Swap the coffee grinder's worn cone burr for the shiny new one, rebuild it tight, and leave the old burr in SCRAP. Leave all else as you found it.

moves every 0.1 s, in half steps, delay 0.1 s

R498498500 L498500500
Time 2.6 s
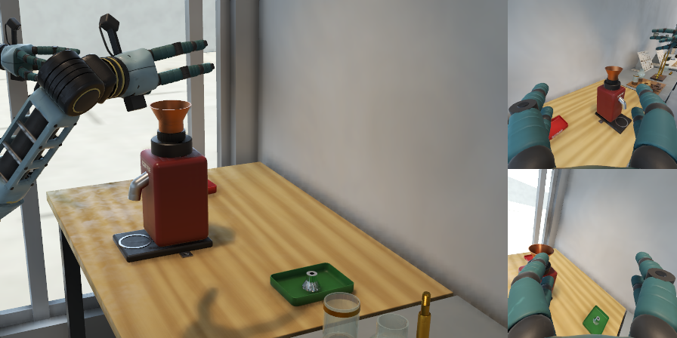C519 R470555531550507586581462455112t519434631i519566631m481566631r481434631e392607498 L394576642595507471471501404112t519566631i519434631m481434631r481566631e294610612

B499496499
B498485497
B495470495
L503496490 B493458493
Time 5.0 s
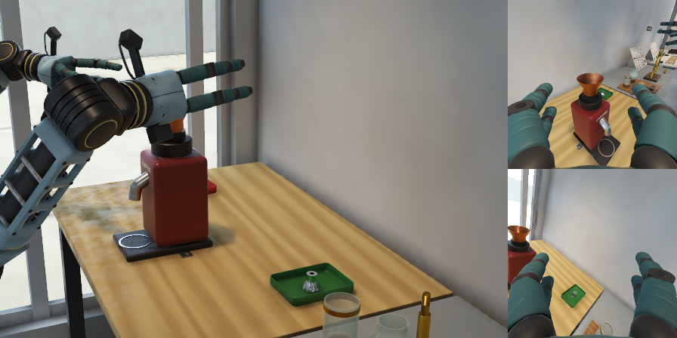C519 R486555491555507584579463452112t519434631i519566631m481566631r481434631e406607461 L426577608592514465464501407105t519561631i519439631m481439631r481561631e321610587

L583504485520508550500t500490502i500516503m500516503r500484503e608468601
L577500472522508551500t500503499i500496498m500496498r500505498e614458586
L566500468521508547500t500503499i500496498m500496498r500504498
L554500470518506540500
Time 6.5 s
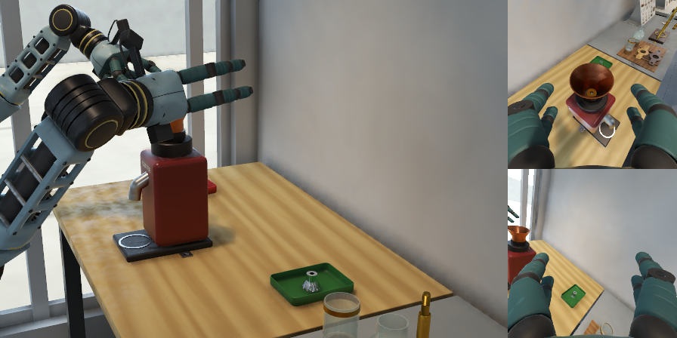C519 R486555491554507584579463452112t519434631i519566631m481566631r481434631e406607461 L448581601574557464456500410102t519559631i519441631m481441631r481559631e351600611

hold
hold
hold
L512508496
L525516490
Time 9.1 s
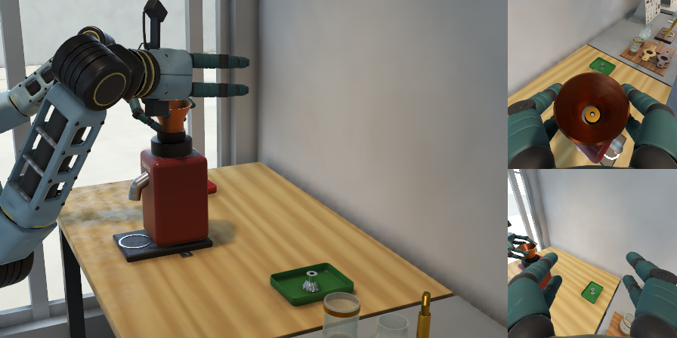C519 R487550494554518582584491447091t519446632i519553632m481553632r481447632e416604459 L462591595574557464456500410074t519544631i519454631m481457631r481543631e357600606

R507454549526532603500t500498499i500503499m500503499r500497499 Lm500512500r500488500
R504458556523538600500t500498499 Lt500497500i500505501m500503500r500497500
R502464564523542598500 Lt500489500i500515500m500510498r500490498
R497472571520548594500 Lt500482499i500525498m500518495r500482495
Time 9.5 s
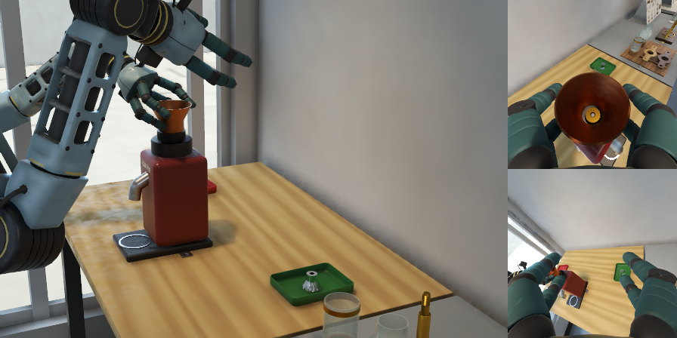C519 R489543501550539577564544437083t519450631i519548632m481548632r481452632e430591448 L463591595574557465457500410077t519547631i519453631m481468631r481532631e357600606

R494480578520552592500e566394470 Lt500482499i500527497m500522494r500478494
R491488584517554586500 L496494501m500522494
R487496589517556582500 L496486501500502500500t500484499
R484504593514558579500e547380489 L496474501r500481495
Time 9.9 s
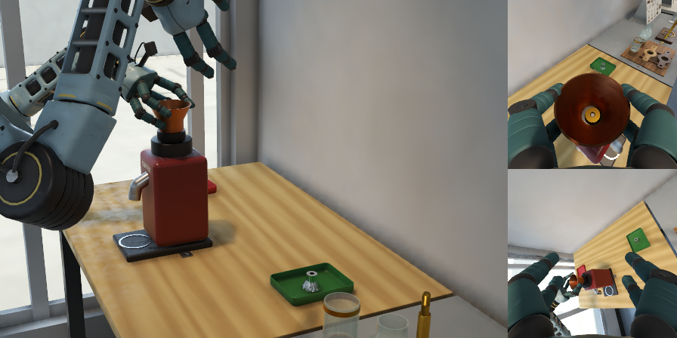C519 R489540516544560567505573432087t519448631i519551631m481551631r481449631e442573442 L462591595574557465457500410070t519543631i519457631m481469631r481529631e357600606

R482514592513562575500e552408522 L496460501
R480522592511564571500e565452571 L496456503
R476528597510564565500 L495462509500498500500
R473532601507564562500e564492614 L493472523500492500500
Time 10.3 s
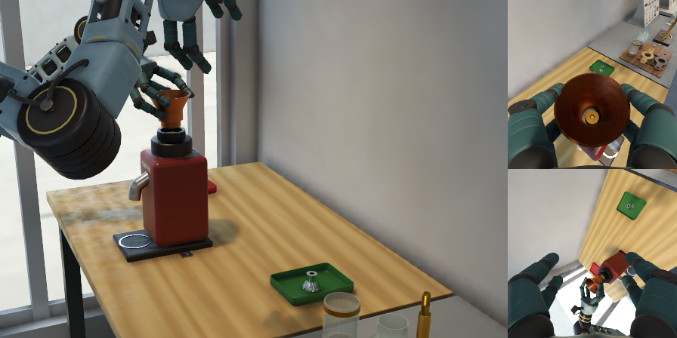C519 R486543531537574556450567445087t519448631i519552631m481552631r481448631e451556445 L462585595574557464456500410070t519543631i519457631m481469631r481529631e359598607

R469538604504564556500e550478602 L490476542500482500500
R467542600502564552500e538472593 L490484568500474500500
R464548598502566550500e530472589 L496492592500468500500
R464554596499566547500e525470583 L507508610500464500500
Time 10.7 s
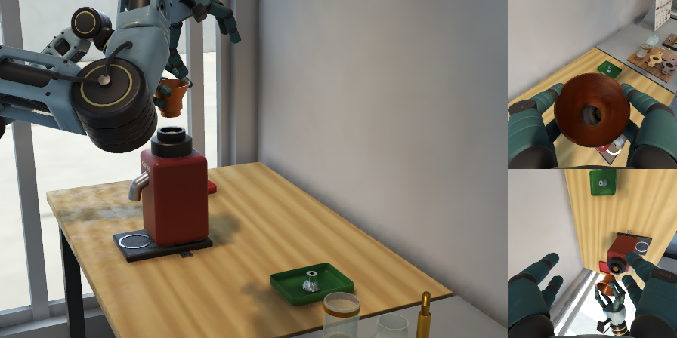C519 R481550547529584545415545471087t519448631i519552631m481552631r481448631e460554462 L461581603577557472466500406070t519543631i519457631m481469631r481529631e360597609

R466558596499568545500e519476586 L522526618500462500500
R466562594496568543500e513482589 L534546616500464498500
R465564592496570541500e508486592 L542566607502466498500
R465568588494570537500e501496597 L546588592502468500500
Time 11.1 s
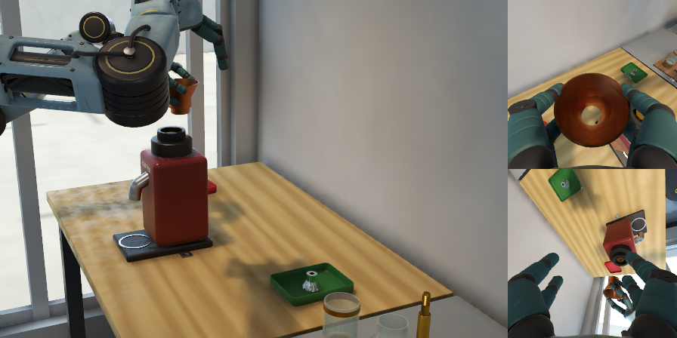C519 R476561563521592533402520508087t519448631i519552631m481552631r481448631e463549477 L465586623581557488486499401070t519543631i519457631m481469631r481529631e359596611

R465570586493572535500e496490594 L548604576502472500500
R464570582491574532500 L548616562502474500500
R466572580488576530500 L544628548502476500500
R465574578486578528500 L538636535502478500500
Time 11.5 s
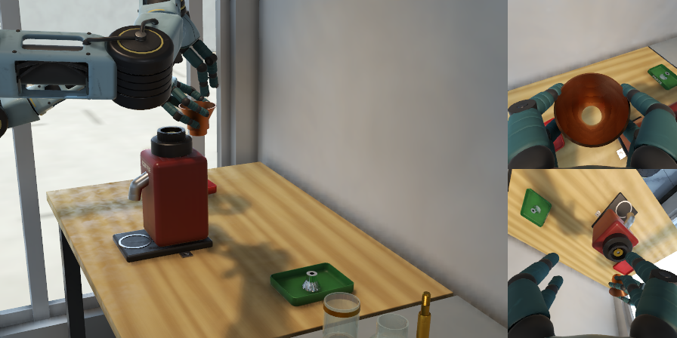C519 R470573577513597520412503547087t519448631i519552631m481552631r481448631e463548493 L474604636582557501502499400070t519543631i519457631m481469631r481529631e360596610

R465576576486578526500 L530644526502482500500
R466576570485576522500 L523642517502486500500
R469576561485568519500 L514636510
R473572549488554514500 L509620503500494500500
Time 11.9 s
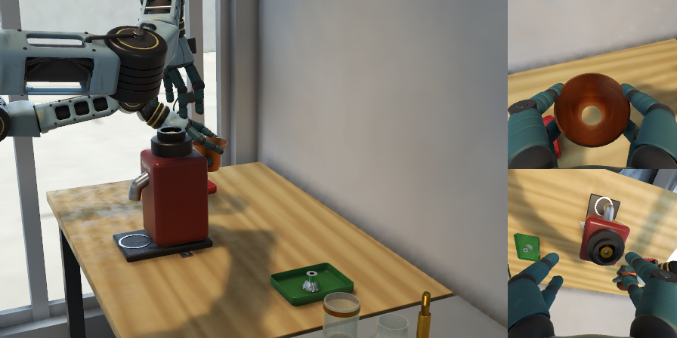C519 R465586589505600506441498581087t519448631i519552631m481552631r481448631e458550510 L479627641581557509512500401070t519543631i519457631m481469631r481529631e363596606

R481564533493536509500 L502602500
R489560520497520505500 L500578498
R493560507 L497560496
R496558501500504500500 L497542496
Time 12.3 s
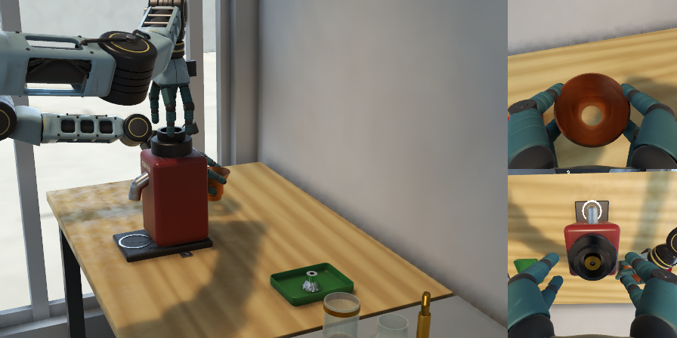C519 R462597595500600500459500591087t519448631i519552631m481552631r481448631e452553520 L480644642581557510513499401070t519543631i519457631m481469631r481529631e367594605

R498550498 L497532496
R498536498 L498520498
R498520498 L496510499
L496502499
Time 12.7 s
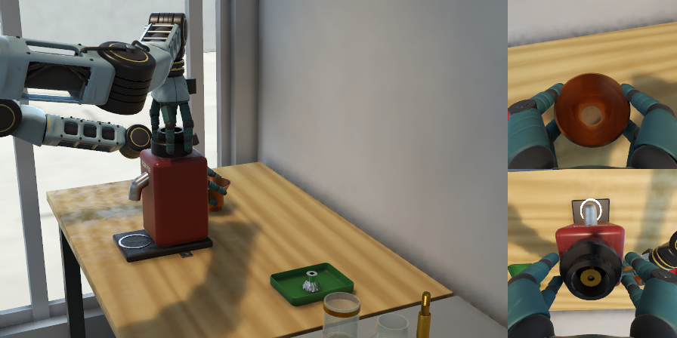C519 R461605596500600500460500592087t519448631i519552631m481552631r481448631e451557520 L480650642581557511513500401070t519543631i519457631m481469631r481529631e370592605

hold
hold
Rt500507500i500495500m500495500r500505500 Lt499488500i500519499m500517496r500486497
R500498498500498500500t500513500i500489500m500489500r500511500 Lt500496500i500506500m500506499r500495499
Rt500513500i500489500m500489500r500511500 Lt500501500i500499500m500499500r500501500
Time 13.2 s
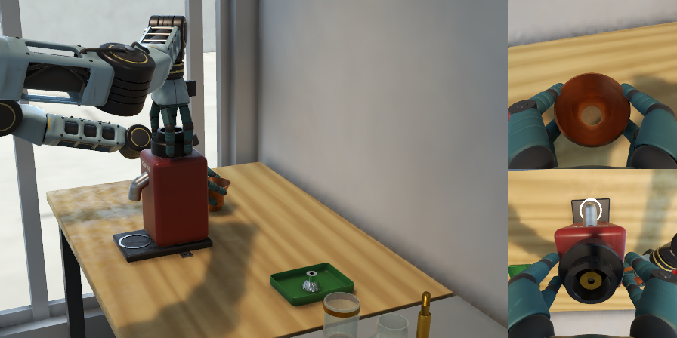C519 R461606595500600500460500592086t519449631i519551631m481551631r481449631e451557520 L480650642581557511513499401070t519543631i519457631m481469631r481529631e370592605

R500498498500496500500t500501500i500489500m500489500r500511500 L495500497t500503500i500497500m500497500r500503500
R498498500500486500500t500506500 L487492496t500505500i500496500m500495500r500505500
R498498500500472500500t500520498i500472497m500473497r500528497 L475482496t500516500i500484500m500474500r500527500
R498498500500452500500t500533493i500455488m500456488r500546488 L459466494t500522499i500478499m500472500r500528500
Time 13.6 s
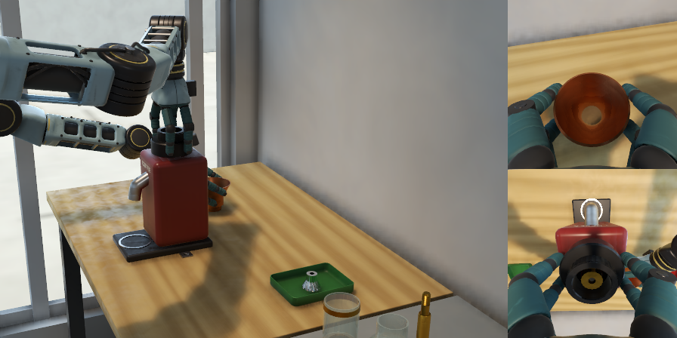C519 R461606595500600500458500591073t519455631i519544631m481543631r481455631e451557520 L480650642581557511513500401077t519546631i519453631m481466631r481532631e370592605

R498498500502432500500t500536492i500451485m500452485r500550485 L446454492t500513500i500486500m500478500r500523500
R498498500500404500500i500451484m500452484r500549484 L436444491t499501500i500498499m500490499
R498498500500382500500 L432440490i500505500m500498499e420540496
R498498500500368500500 L438446491r500501500
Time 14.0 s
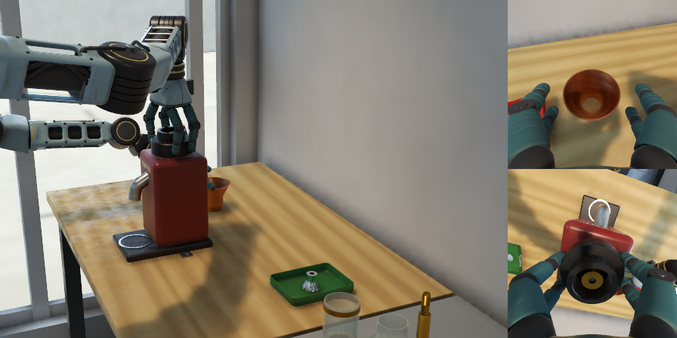C519 R462606595500600500435500576068t520458630i519543631m481542631r481458631e452557519 L474645641581558511513500401112t519564631i519436631m481442632r481557631e358600603

R498498500500362500500 L450458493
R498498500500360500500 L469474495
R498498500500360500500
R498498500500360500500
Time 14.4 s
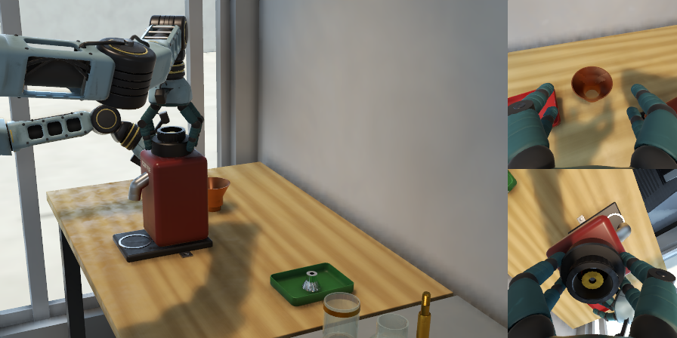C519 R461606595500600500400500500068t520458630i519543631m481542631r481458631e452555519 L463636640581557511514500401102t518559631i519441631m481441631r481559631e349605603

R498498500500360500500
R500498500500360500500
R500498500502360500500
R500498500502360500500
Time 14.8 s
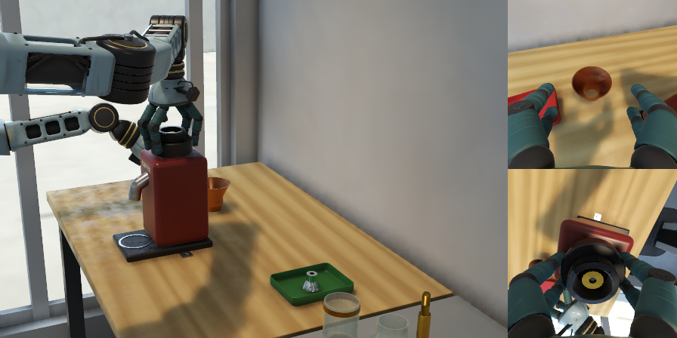C519 R461605595500600500431499428068t520459630i519543631m481542631r481458631e452553519 L463635639581557511513500401102t518559631i519441631m481441631r481559631e348605603

R500498500500360500500
R500498500500360500500
R500498500500360500500
R500498500502360500500
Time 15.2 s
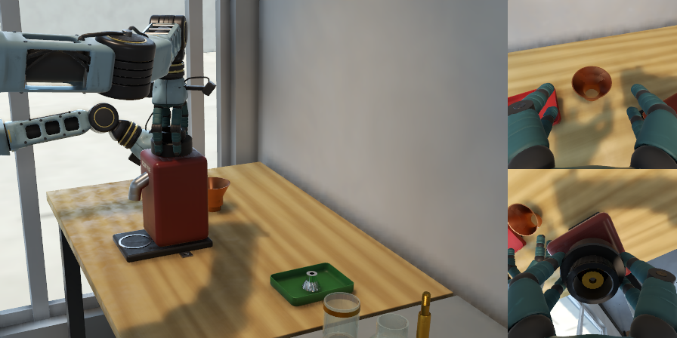C519 R461605595500600499505499400068t520459630i519543631m481542631r481458631e453552519 L463635639581557511513500401102t518559631i519441631m481441631r481559631e348605603

R500498500502362500500
R500498500500362500500
R500498502500360500500
R500498502500360500500
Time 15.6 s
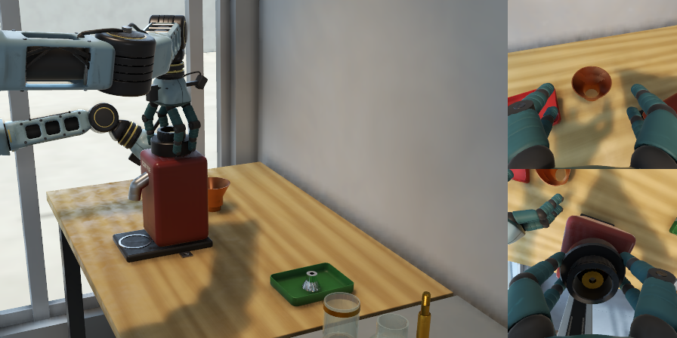C519 R461605595500600500569500427068t520459630i519543631m481542631r481458631e453550519 L463635639581557511513500401102t518559631i519441631m481441631r481559631e348605603

R500498502502360500500t498533493i501450484m501451484r501548485
R500498502502360500500
R500498502500360500500i501450484m501451484r501548485
R500498502500360500500i501451484m501451484r501548485
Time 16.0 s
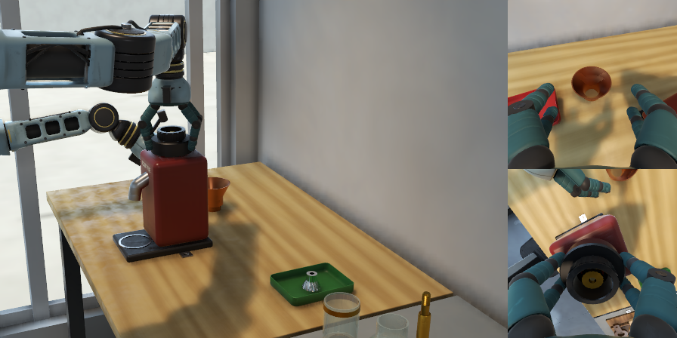C519 R461605595500600500600500500068t519458630i519543631m481542631r481458631e453549519 L463635639581557511513500401102t518559631i519441631m481441631r481559631e348605603

R498498502500364500500i501451484m501451484r501548485
R498498502500376500500i501451484m501451484r501548485
R498498502500396500500i501451484m501451484r501548485
R498498502500432500500i501451484m501452484r501548485
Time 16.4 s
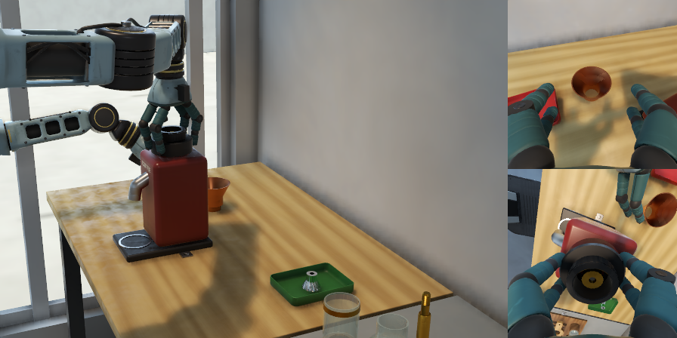C519 R462605595500600500563500577068t519458630i519543631m481542631r481458631e453549519 L463635639581557511513500401102t518559631i519441631m481441631r481559631e348605603

Ri501451484m501452484r501548485
Ri501451484m501452484r501548485
Ri501451484m501452484r501548485
Ri502451484m502452484r502548485
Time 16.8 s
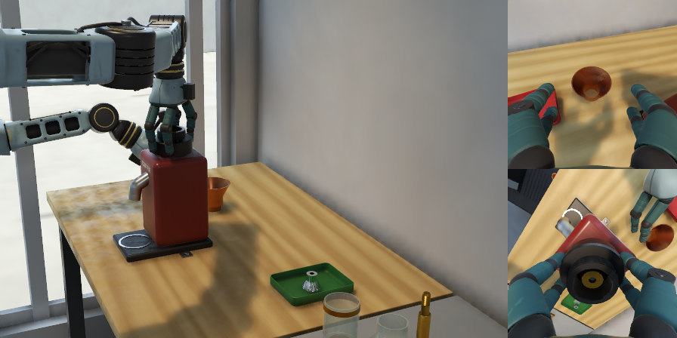C519 R462605595500600500538500593068t519458630i519543631m481542631r481458631e453548519 L463635639581557511513500401102t518559631i519441631m481441631r481559631e348605603

R498498502500500500500i502451484m502452484r502548485
Ri502451484m502452484r502548485
Ri502451484m502452484r502548485
Rt499517498i501473496m501474496r501526496
R498498502500502500500t500501500i500501500m500501500r500501500
R498498502500512500500t500498500i500502500m500502500r500498500
R498498500500528500500t500497500i500504500m500504500r500497500
R498498498500554500500t500493500i500508500m500508500r500494500
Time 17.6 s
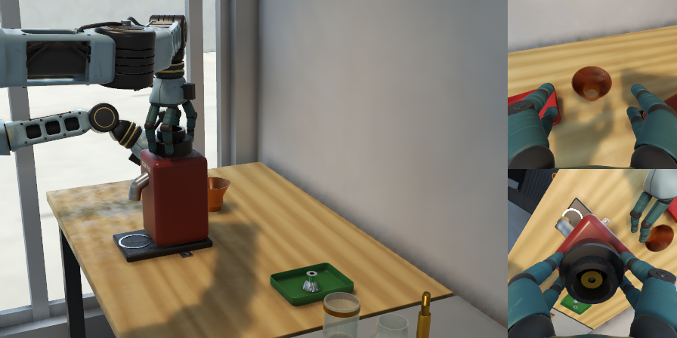C519 R462605595500600500538500593071t519456630i519544631m481543631r481456631e453548519 L463635639581557511513500401102t518559631i519441631m481441631r481559631e348605603

R498498498500580500500t499493501i500508500m500508500r500494500
R498498498500604500500t499495501i500504500m500504500r500494500
R497498496500622500500t499499501r500498500
R497498496500632500500t500502500r500501500e497512505
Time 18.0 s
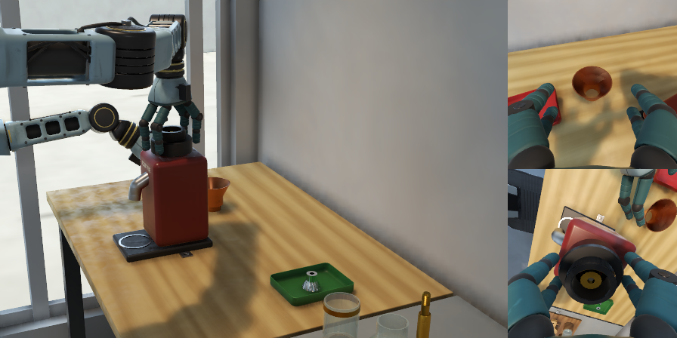C519 R462605595500600500565500576086t519449631i519551632m481550631r481450631e453548519 L463636640581557511513500401102t518559631i519441631m481441631r481559631e348605603

R497498496500638500500
R498500498502640500500
R498500498502640500500
R498500498500640500500
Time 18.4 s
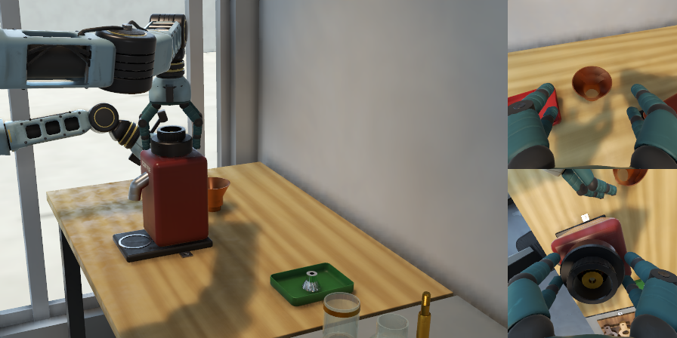C519 R461605595500600500600500500084t519450631i519551631m481550631r481450631e453550519 L463636640581557511513500401102t518559631i519441631m481441631r481559631e348605603

R500498498500640500500
R500498498500640500500
R498498498500640500500
R497498496500640500500
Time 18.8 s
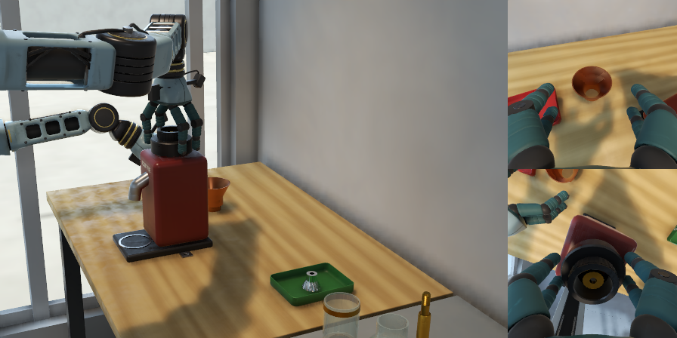C519 R461605595500600500569500427084t519450631i519551631m481550631r481450631e453551519 L463636640581557511513500401102t518559631i519441631m481441631r481559631e348605603

R497498496500640500500
R500498498500640498500
R500500498500640500500
R498500498500640500500
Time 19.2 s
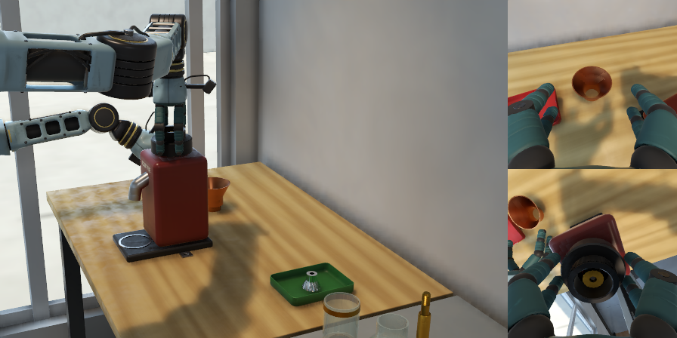C519 R461605595500600500494500400084t519450631i519551631m481550631r481450631e453552519 L463635640581557511513500401102t518559631i519441631m481441631r481559631e348605603

R498500498500640500500
R498498498500640500500
R498498498500640500500
R497498496500632500500e495516507
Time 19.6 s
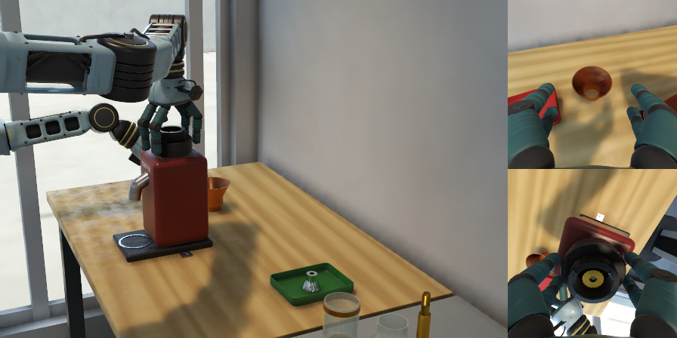C519 R461605595500600500424500435084t519450631i519551631m481550631r481450631e453553519 L463636640581557511513500401102t518559631i519441631m481441631r481559631e348605603

R499500496500618500500
R500500498500588500500
R500498498500550500500
R498498498500522500500
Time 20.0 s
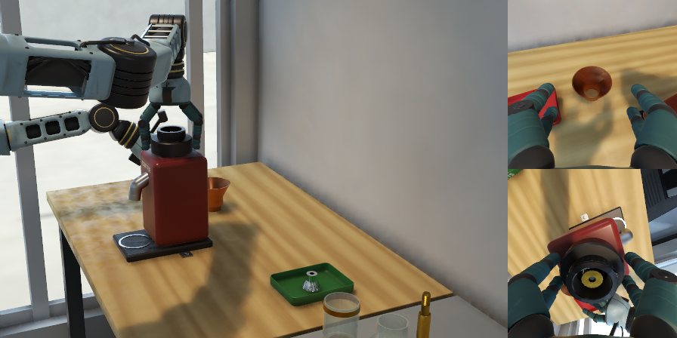C519 R461605595500600500400500494084t519450631i519551631m481550631r481450631e452555519 L463636640581557511513500401102t518559631i519441631m481441631r481559631e348605603

hold
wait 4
R497498496
hold
hold
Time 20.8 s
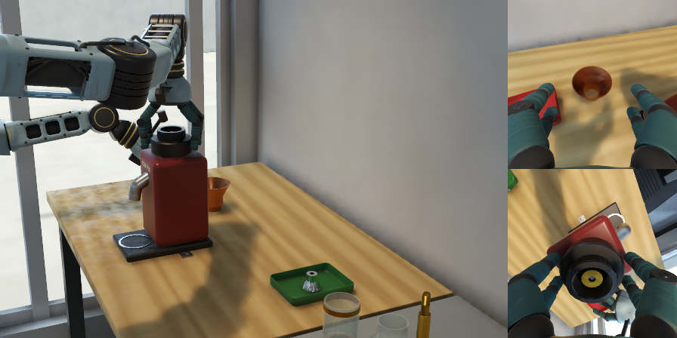C519 R461605595500600500400500509084t519450631i519551631m481550631r481450631e452555519 L463636640581557511513500401102t518559631i519441631m481441631r481559631e348605603

R497498496
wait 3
Rt500512500i500489500m500489500r500512500
R500498498500494500500
R500498498500470500500t500512500i500489500m500489500r500511500
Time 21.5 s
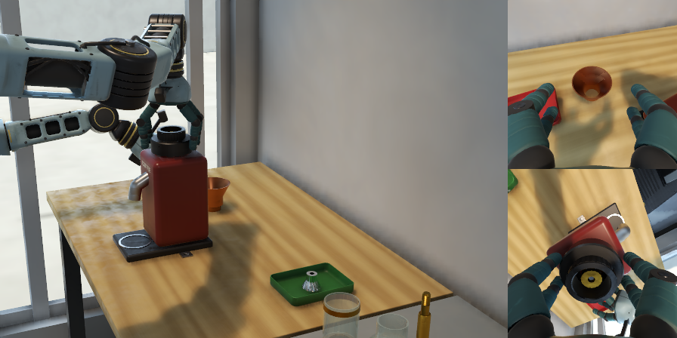C519 R461605595500600500400500509076t519455631i519547632m481546632r481454631e452555519 L463636640581557511513500401102t518559631i519441631m481441631r481559631e348605603

R498498498500440500500t500501500i500501500m500499500r500501500
R496498499500404500500t500511500i500484499m500483499r500516499
R496498499500378500500t500522497i500468494m500466494r500533494
R498498498500362500500t500531494i500457489m500456488r500544488
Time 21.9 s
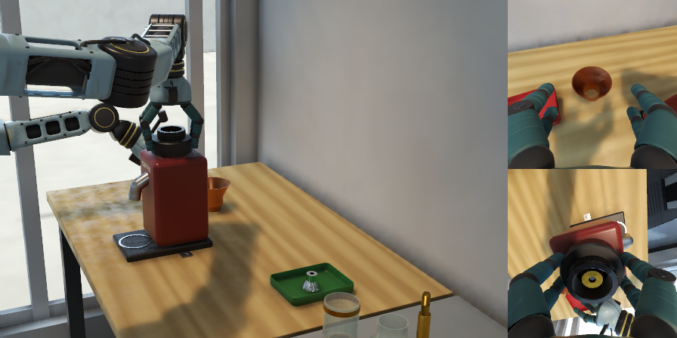C519 R461605595500600500404500472071t519456631i519543632m481544631r481456631e452554519 L463636640581557511513500401102t518559631i519441631m481441631r481559631e348605603

R498498498500354500500m500457489
R498496498500352500500r500543489
R498496498500352500500t499528495
R498496498500352500500
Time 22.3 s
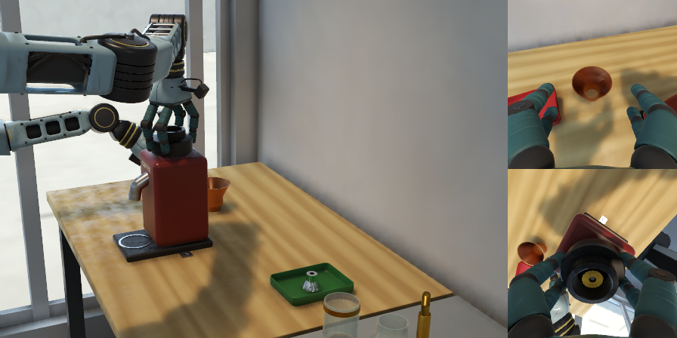C519 R461605595500600500457500410068t520458631i519542631m481543631r481458631e453553519 L463636640581557511513500401102t518559631i519441631m481441631r481559631e348605603

R497496496500352500500
R497496496500350500500
R498496498500350500500
R498496498500352500500
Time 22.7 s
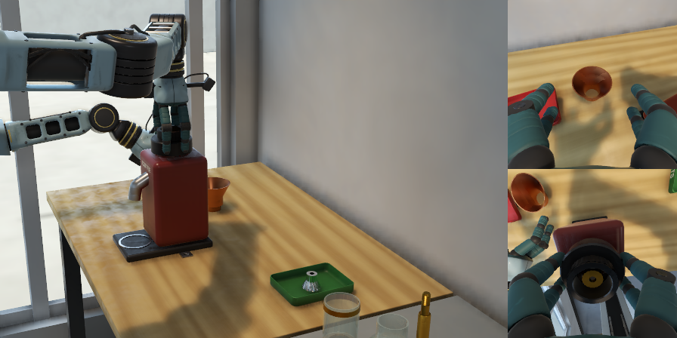C519 R461605595500600500530500405068t520458631i519542631m481543631r481458631e453551519 L463636640581557511513500401102t518559631i519441631m481441631r481559631e348605603

R498496498500352500500
R498496498500352500500
R498496498500352500500
R498496498500352500500
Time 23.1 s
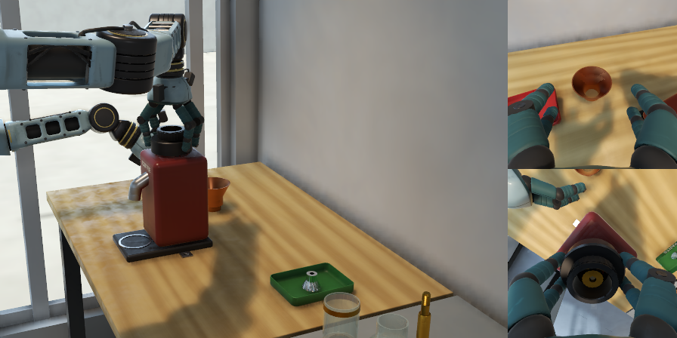C519 R461605595500600500596500471068t520458631i519542631m481543631r481458631e453550519 L463636640581557511513500401102t518559631i519441631m481441631r481559631e348605603

R498496498500352500500
R498496498500352500500
R498496498500354500500
R498496498500368500500
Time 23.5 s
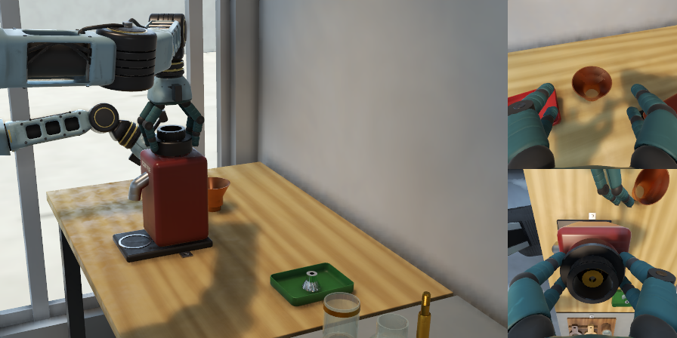C519 R461605595500600500585500553068t520458631i519542631m481543631r481458631e453549519 L463636640581557511513500401102t518559631i519441631m481441631r481559631e348605603

R498496498500388500500
R498498498500426500500
hold
hold
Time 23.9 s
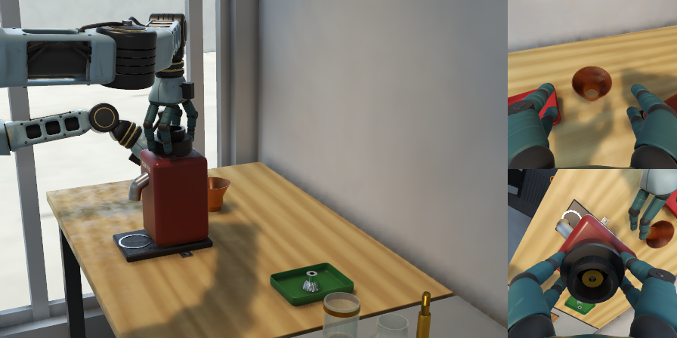C519 R461605595500600500543500590068t520458631i519542631m481543631r481458631e454548518 L463635640581557511513500401102t518559631i519441631m481441631r481559631e348605603

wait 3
Rt499515499i501478498m501477498r501522498
R498498498500504500500t501500500i500501500m500499500r500499500
R498498498500518500500t500498500i500502500m500502500r500498500
R498498498500538500500t500496500i500504500m500504500r500496500
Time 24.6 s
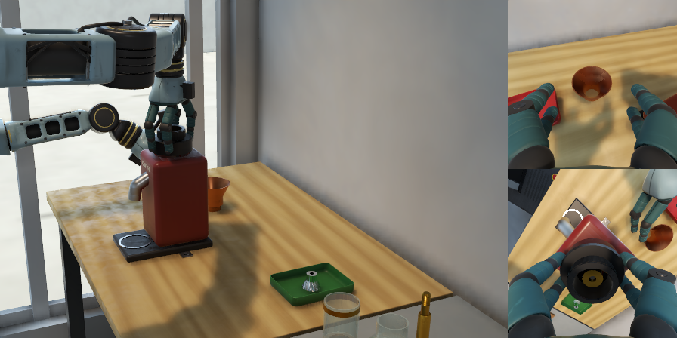C519 R461605595500600500539500592071t520457631i519544631m481544631r481456631e454548518 L463635640581557511513500401102t518559631i519441631m481441631r481559631e348605603

R498498498500566500500t499492500i500507500m500507500r500493500
R498498498500590500500i500507500m500507500r500493500
R498498498500614500500t499496500i500504500m500503500r500495500
R500498498500628500500i500501500r500499500
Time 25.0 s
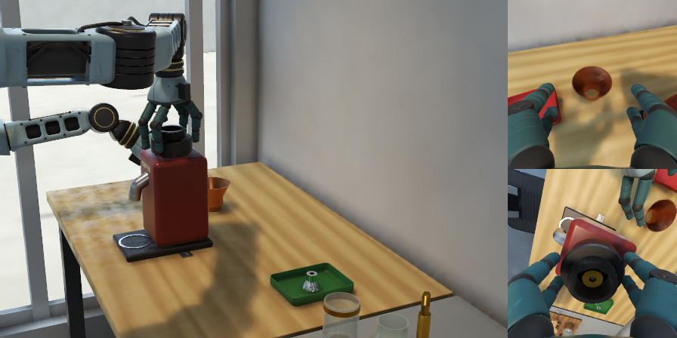C519 R461604595500600500571500570085t519449631i519550631m481551631r481450631e453548519 L463635640581557511513500401102t518559631i519441631m481441631r481559631e348605603

R500500498500636500500
R499500496500638500500e498510500
R497500496500640500500
R498498498500640500500
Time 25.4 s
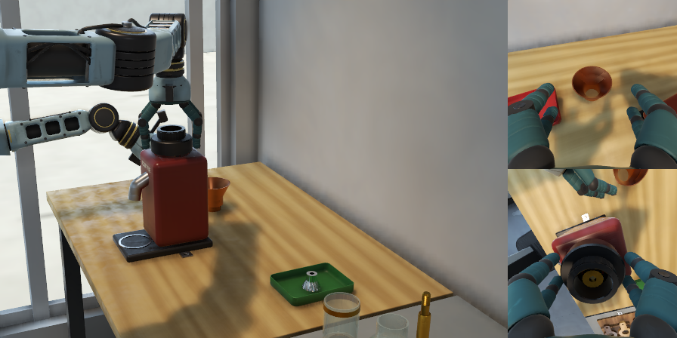C519 R461605595500600500600500500085t519449631i519551631m481550631r481449631e453549519 L463636640581557511513500401102t518559631i519441631m481441631r481559631e348605603

R498498498500640498500
R498498498500640498500
R500498498500640498500
R500498498500640500500
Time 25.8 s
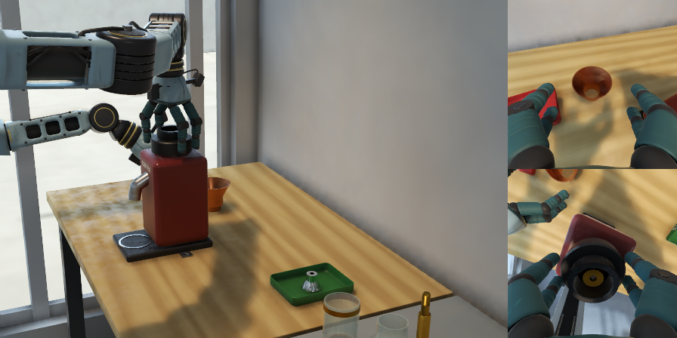C519 R461604595500600499576500435085t519449631i519551631m481550631r481449631e453550519 L463635640581557511513500401102t518559631i519441631m481441631r481559631e348605603

R499498496500640500500
R497500496500640500500
R498500498500640500500e496512501
R498498498500640500500
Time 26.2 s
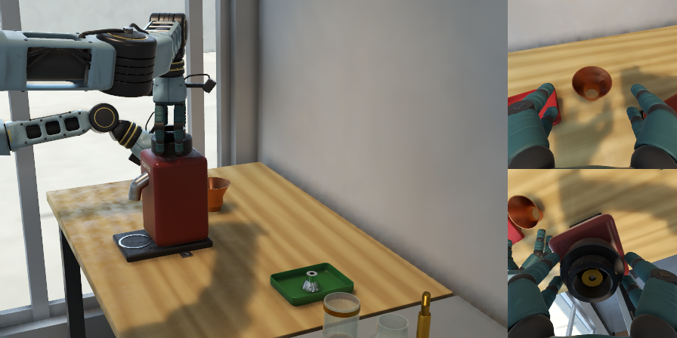C519 R461604595500600500495500400085t519449631i519551631m481550631r481449631e453551519 L463636640581557511513500401102t518559631i519441631m481441631r481559631e348605603

R498498498500640498500
R498500498500640498500
R498500498500640500500
R498498498500638500500
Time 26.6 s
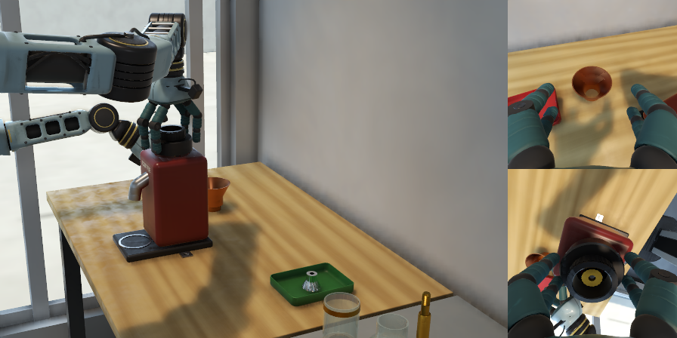C519 R461604595500600500431500428085t519449631i519551631m481550631r481449631e453552519 L463636640581557511513500401102t518559631i519441631m481441631r481559631e348605603

R500498498500624500500
R500498498500604500500
R500500498500568500500
R497500496500536500500
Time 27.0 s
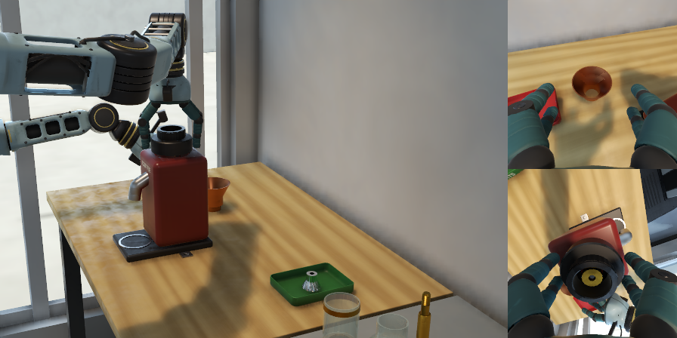C519 R461604595500600500400500499085t519449631i519551631m481550631r481449631e453553519 L463636640581557511513500401102t518559631i519441631m481441631r481559631e348605603

hold
hold
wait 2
R500498498500498500500t500513501i500489500m500489500r500512500 Lt500488500i500512500m500513500r500488500
R500498498500494500500
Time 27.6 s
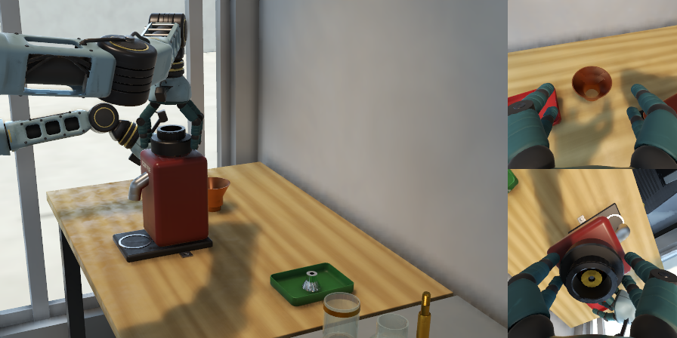C519 R461604595500600500400500509085t519449631i519551631m481550631r481449631e453554519 L463635640581557511513500401102t518559631i519441631m481441631r481559631e348605603

R498498498500470500500t500512500i500489500m500489500r500512500 Lt500489500i500512500m500513500r500489500
R498498498500440500500t500503500i500495500m500495500r500506500 Lt500496500i500504500m500505500r500496500
R498498498500404500500t500514499i500478498m500477498r500522498 Lt500496500i500505500m500503500r500496500
R498498498500378500500t500525496i500462492m500461492r500538492 Li500505500m500505500r500495500
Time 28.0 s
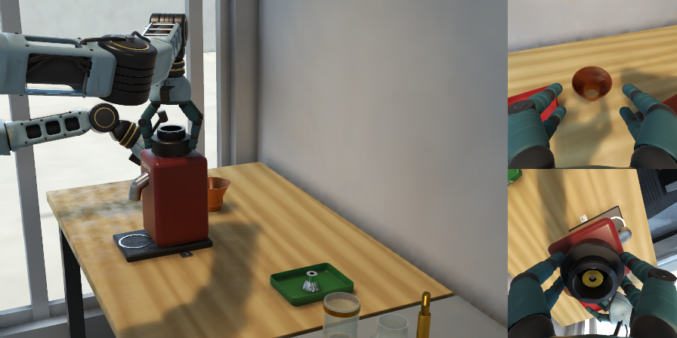C519 R462604595500600500400500494072t519456631i519544631m481545631r481456631e453553519 L463636640581557511513500401078t518547631i519453631m481454631r481548631e348605603

R498498498502362500500t500530494i500457489m500456489r500543489 Lt500488499i500519499m500519499r500481499
R498498498502354500500 Lt500496500i500506500m500507500r500494500
R498498498500352500500t499528495 Lt500501500i500498500m500497500r500501500
R498496498500352500500
